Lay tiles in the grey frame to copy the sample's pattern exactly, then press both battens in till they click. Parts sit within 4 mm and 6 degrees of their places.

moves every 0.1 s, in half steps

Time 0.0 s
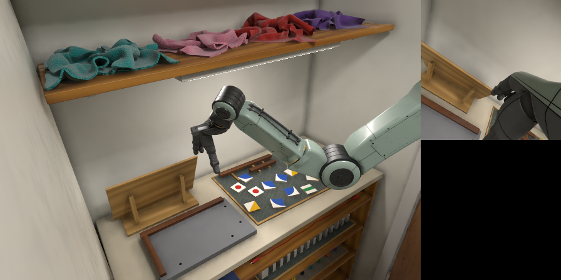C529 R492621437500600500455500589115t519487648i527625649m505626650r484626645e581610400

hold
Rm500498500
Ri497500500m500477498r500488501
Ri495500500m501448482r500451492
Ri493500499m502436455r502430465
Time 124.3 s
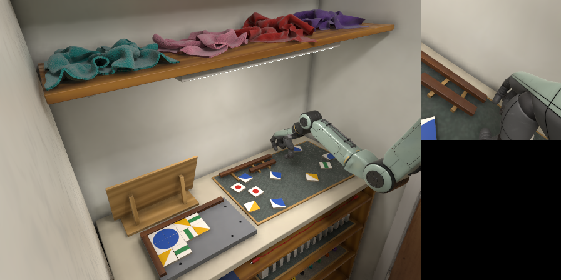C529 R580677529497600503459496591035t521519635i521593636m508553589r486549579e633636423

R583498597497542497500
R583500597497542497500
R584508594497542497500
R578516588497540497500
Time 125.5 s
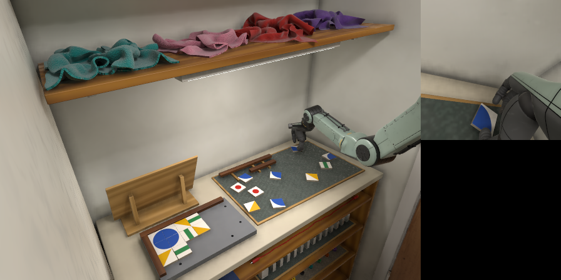C529 R606686557500600499500501600035t521519635i521593636m508553589r486549579e634626444

R497538500
R499526498503500500500
hold
R502508499
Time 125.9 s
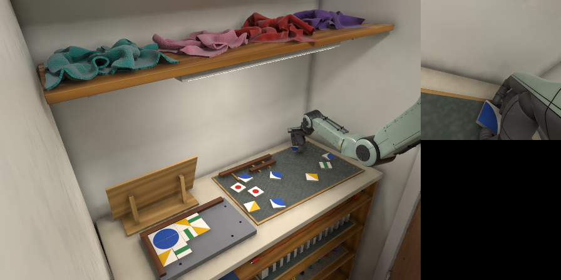C529 R606690557500600501500499600034t521520634i521593635m508553589r486549579e634626444

hold
Rt499500500
R502510499t500502497i500498497
R502512499t501505495i501495495
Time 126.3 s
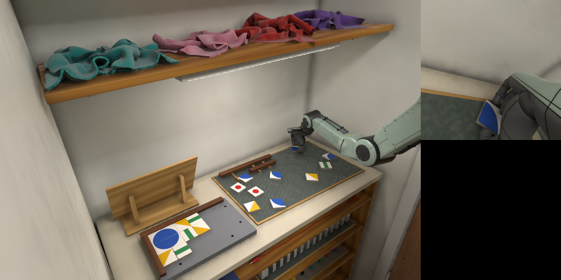C529 R606691557500600500500500600033t521520632i521592634m508553589r486549579e634626444

R503514500t501508496i501492496
R501514502t501510497i502490498
R500514500t500500502i500499500
Rt500502502i500498500m500500497r500500497
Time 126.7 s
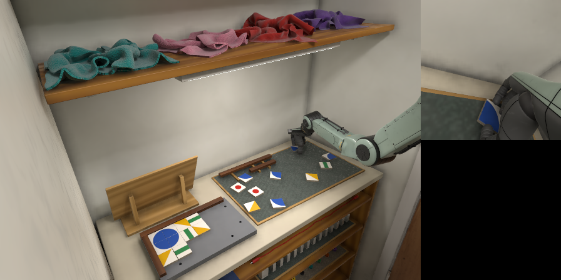C529 R606691557500600501500499600027t522524630i522588631m508553589r486549579e634626444

Rt500505501i501496499m500500496
Rr500500496
Rt501506497i501493497m500500496r500500497
R502510499m500500496r500500497
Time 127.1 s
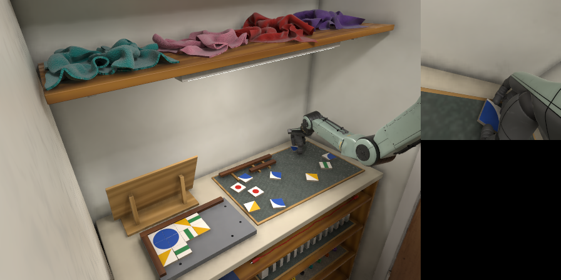C529 R606692557500600501500499600027t522524629i522588630m508553584r486549575e634626444

R502502499t501508498i501492498m500500496r500500497
R500488497m500500496r500501497
R499470496
R495442491m500500497r500501497
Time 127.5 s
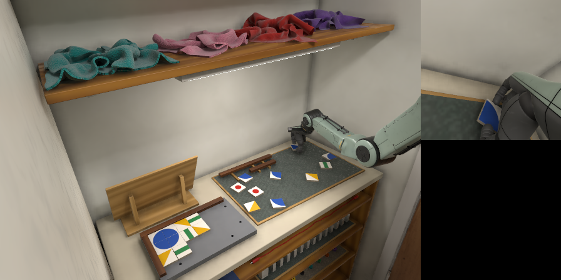C529 R606687556500600501500499600027t522524629i522588630m508553579r486550571e634627443

R483428477500498500500m500500497r500501497
R456444446500494500500
R431470414502492499500m500501498r500501498
R418488399503490500500
